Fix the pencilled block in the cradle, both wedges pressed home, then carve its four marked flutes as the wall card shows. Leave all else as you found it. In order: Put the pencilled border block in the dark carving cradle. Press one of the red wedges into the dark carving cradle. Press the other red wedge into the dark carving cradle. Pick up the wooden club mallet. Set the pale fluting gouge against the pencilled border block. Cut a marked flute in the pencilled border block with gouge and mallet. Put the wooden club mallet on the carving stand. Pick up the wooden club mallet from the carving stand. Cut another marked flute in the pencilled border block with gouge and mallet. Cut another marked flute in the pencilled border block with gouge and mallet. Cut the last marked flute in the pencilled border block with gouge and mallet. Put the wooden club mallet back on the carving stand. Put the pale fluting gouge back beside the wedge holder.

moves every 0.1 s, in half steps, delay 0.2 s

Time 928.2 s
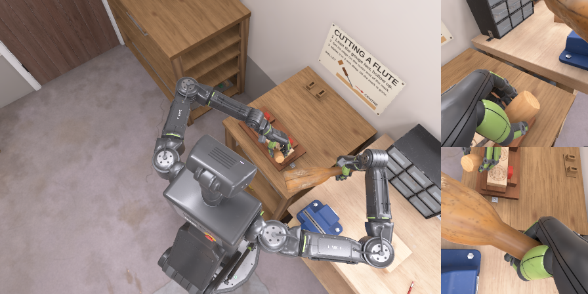C565 R607804357493590457482541589000t514549620i521545623m504544623r488547622l473548608e612764282 L554827391505592460400503495032t515479624i521431626m504432625r488436621l472436610e458768435

R497494504
R497494506
R495494507
R495494503
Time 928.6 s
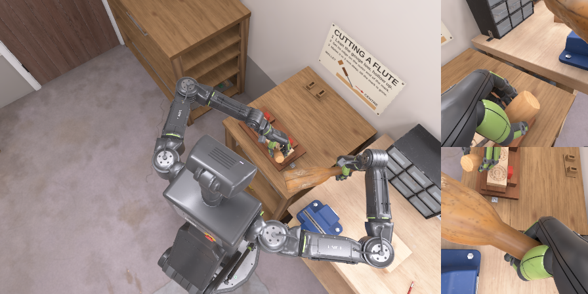C565 R608804357494590457482541589000t514549620i521545623m504544623r488547622l473548608e612764282 L554827391505592460400503495032t515479624i521431626m504432625r488436621l472436610e458768435

hold
hold
R501474461497488511500 L496498497
R503466442496480514500
R494510514504508503500
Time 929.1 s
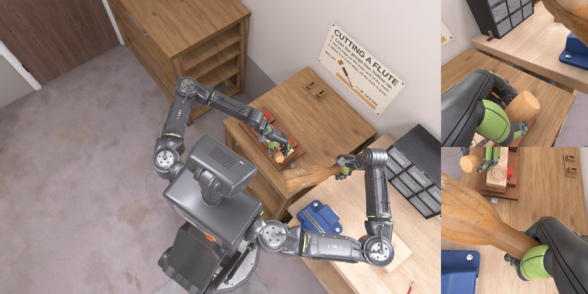C565 R607804358494590457482541589000t514549620i521545623m504544623r488547622l473548608e612764283 L554827391505592460400503495032t515479624i521431626m504432625r488436621l472436610e458768435

R483568616513544486500e508512566 L496498497t501463486m500510497r500506498
R476600674515562478500e510516608
R477586656515554481500
R493500513504504503500
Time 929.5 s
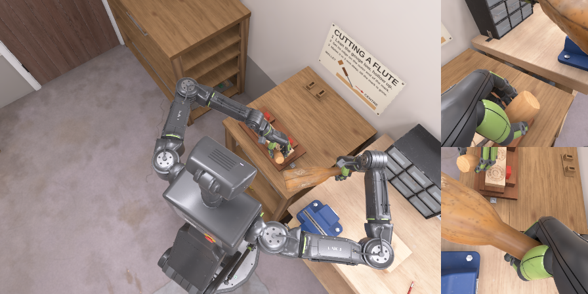C565 R607808361493592460489539592000t514549620i521545623m504544623r488547622l473548608e612765285 L554827390504592460400503495032t515479624i521431626m504432625r487436621l472436610e458768435

R514406365490458524500t509533481i496472479 Lt509460486i500520493m501509497
R518400347491458521500t509537475i497478486 L500490479m501510496r501505498
R502448419497478515500t508536475i497477486
R499484485t508535476i497475484 Lt506460486i498521493r501504499
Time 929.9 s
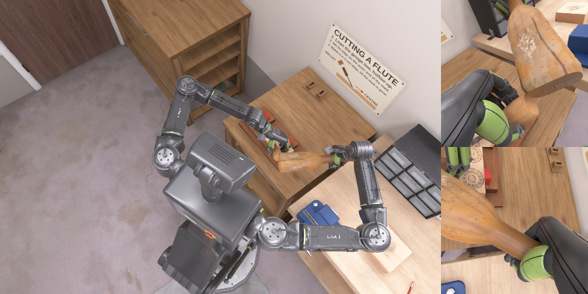C565 R606811367493591460493540592000t514548619i521544623m504544623r488547622l473548609e613765287 L554828392505591460400503495032t509481624i521433625m504433625r487436622l472436610e458768435

Rt508533477i496473483
hold
Lt504461486i500522492
R498492492500500504500
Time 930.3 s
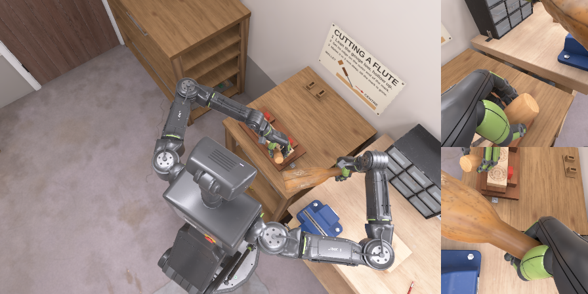C565 R607805357493590458482540590000t514550619i521546624m504545623r488547622l473548608e612764282 L554827390504592460400503495032t511480624i520432625m504433625r487436622l472436610e458768435

hold
L497496495
L495498496
R495494503 L495498496t504461486
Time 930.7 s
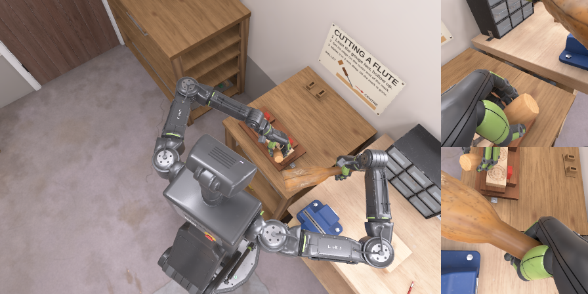C565 R608805357493590458482541590000t514550619i521546624m504545623r488547622l473548608e612764281 L554827391505592460400503495032t510480624i522433625m504433625r487435622l472436610e458768435

hold
hold
Rt508532478i496472482
hold
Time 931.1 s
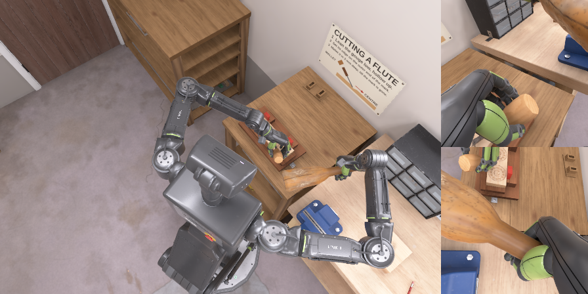C565 R607805357493590458482541590000t514550619i521546624m504545623r488547622l473548608e612764282 L554827390505592460400503495032t509480624i522433625m504432625r487435622l472436610e458768435

L496494497501498502500
L499488498497492504500
L499486498497488506500
L499490498497486506500t504461486i499521493m500511496r501506498
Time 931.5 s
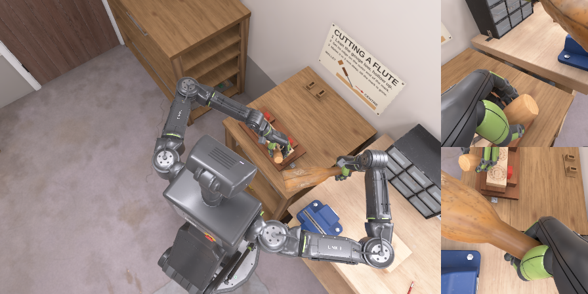C565 R607805357493590458482541590000t514550619i521546624m504545623r488547622l473548608e612764282 L554827390504592460400502494032t508480624i522433625m504432625r487434622l472436610e458767435

L498492496497488506500
L497494499497488506500
L497496499498490505500
L497502499
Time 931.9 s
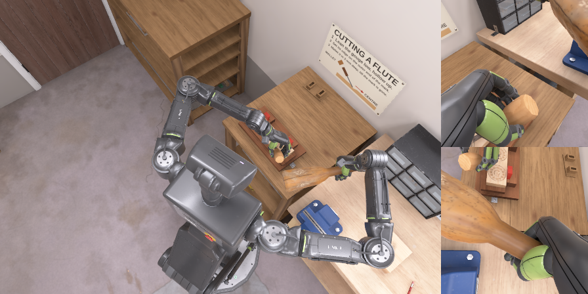C565 R607805357493590458482541590000t514550619i521546624m504545623r488547622l473548608e612764282 L555825389504591458401497485032t507479624i522433625m504432625r488433622l472436610e459766435

Rt508532479i496471481 L496504497
hold
hold
hold
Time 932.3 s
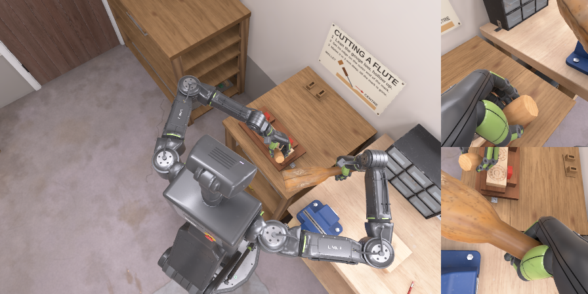C565 R607805357493590458482541590000t514550619i521546624m504545623r488547622l473548608e612764282 L555826389503590457402494481032t506479623i522434625m504432625r488433622l472436610e460765435

Lt507462487
hold
L497498504
L497498506
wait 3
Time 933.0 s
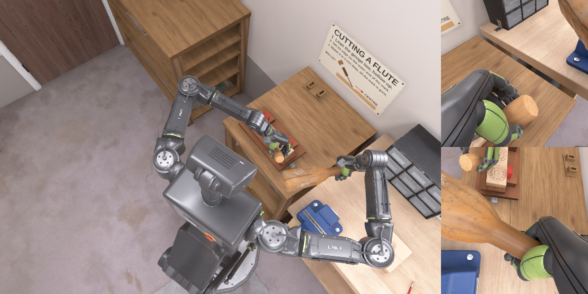C565 R607805357493590458482541590000t514550619i521546624m504545623r488547622l473548608e612764282 L555826390503590457402495481032t506479624i522433625m504432625r488433622l472436610e460765435

Rt508531480i496470480 L495492498
L493488499e502490499
L494494501e500494500
L496504500e500502500
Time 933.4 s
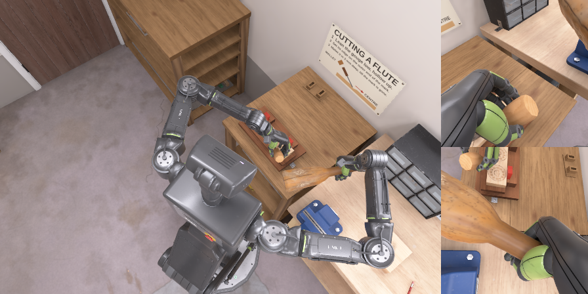C565 R607805357493590458482541590000t514550619i521546624m504545623r488547622l473548608e612764282 L555826390503590457402495481032t506479624i522433625m504432625r488433622l472436610e459765435

Re499500503 Lt508462487e503502501
L496500497
L497494499500500500500
hold
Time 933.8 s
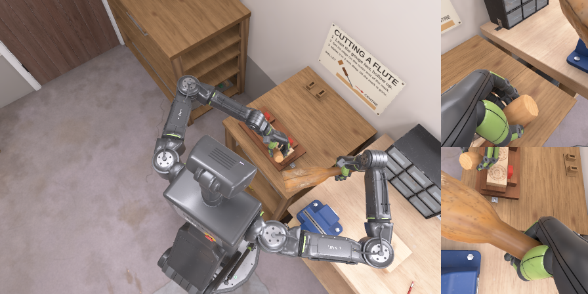C565 R607805357493590458482541590000t514550619i521546624m504545623r488547622l473548608e612765282 L554826390503590457402495481032t507480624i522433625m504432625r488433622l472436610e459765435

L497498499
hold
L497492499
L498488501
Ri496469479 L498494501
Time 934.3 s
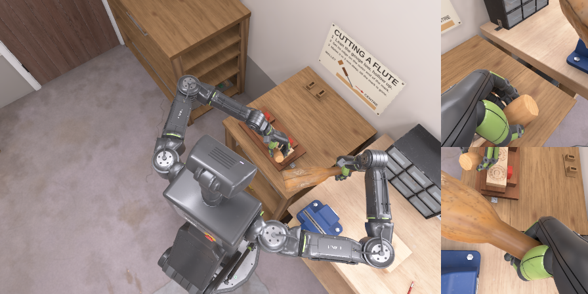C565 R607805357493590458482541590000t514550619i521546624m504545623r488547622l473548608e612764281 L554826390503590457402494481032t507480624i522433625m504432625r488433622l472436610e459764435

L497502499
L497504499
hold
Rt509530481
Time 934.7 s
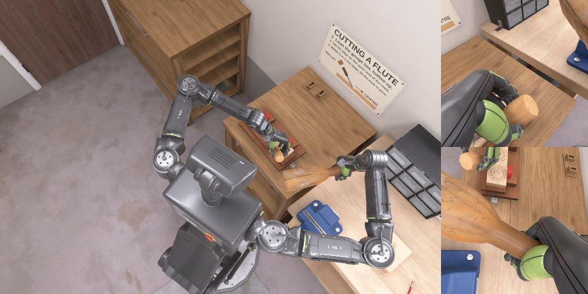C565 R607805357493590458482541590000t514550619i521546624m504545623r488547622l473548608e612764281 L555826390503590457402494481032t507480624i522433625m504432625r488433622l472436610e459764435

hold
R497488495499498507500 L496498497
R502464465495486512500
R506450449491478514500
R497500520498506501500 L496498497
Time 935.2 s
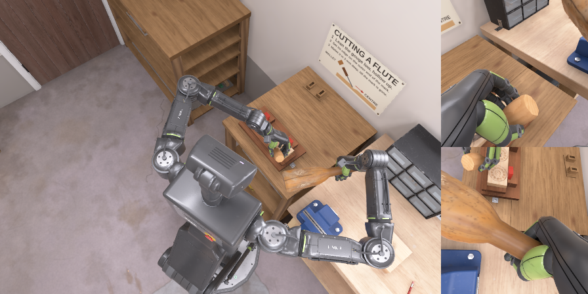C565 R608804356493590457480541589000t514549619i521546624m504545623r488547622l473548608e612764281 L555826390503590457402494481032t507480624i522433625m504432625r488433622l472436610e460765435

R485568615510542485500
R476604670517562477500
R476592654516556480500
R494500510501504502500
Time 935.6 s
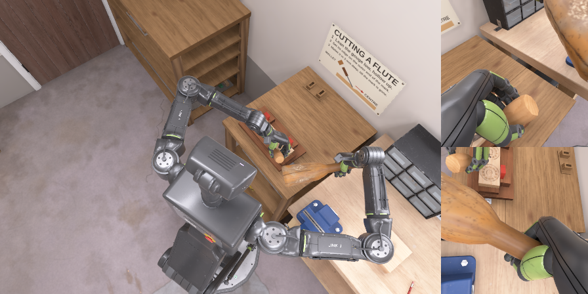C565 R607809366493591460494540592000t514549619i521545623m504545623r488547622l473548608e613764286 L555826390503590457402494481032t507480624i522433625m504432625r488433622l472436610e460765435

R512404366489456526500t509534480l501498499e497472411 Lt513461487e505500497
R516396348491456525500t509532481i496471479 Lt515460487r500506498
R503444421497476515500t509531481i496471479
Ri496470479 Lt510460486m500510496
